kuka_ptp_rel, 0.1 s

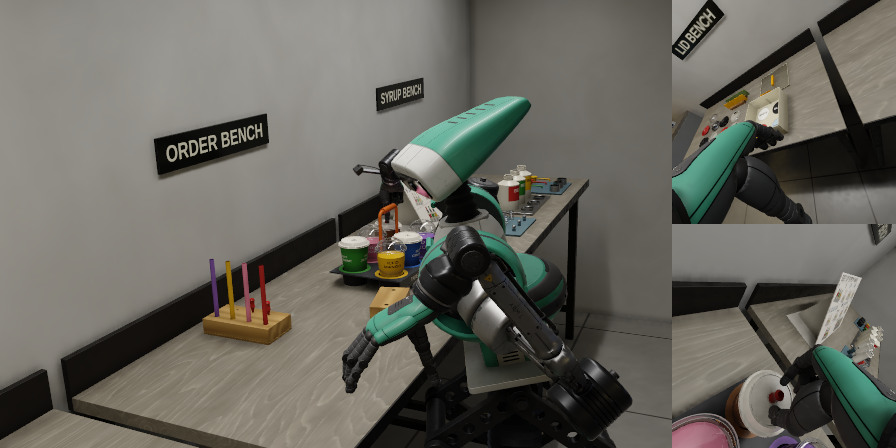R joints 109 107 -83 73 -124 78 -129, 287 -821 157, 1 0 -100, 8 -100 1, 17, tips 15 24 125, 15 69 125, 6 44 74, -10 40 66, -21 39 59. L joints -44 46 113 121 103 -106 -11, 196 521 260, 0 0 -100, -100 0 0, 96, tips 15 12 123, 21 -106 124, 4 -106 125, -13 -107 122, -28 -104 102. Torso joints 176. Base. Camera 133 1493 751, 13 -96 -26, -99 -12 -5

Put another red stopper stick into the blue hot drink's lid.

R: PTP_REL {A1 0.69, A2 -0.04, A3 1.17, A4 1.69, A5 -0.14, A6 1.70, A7 -0.86}
R: GRIP(17.1)
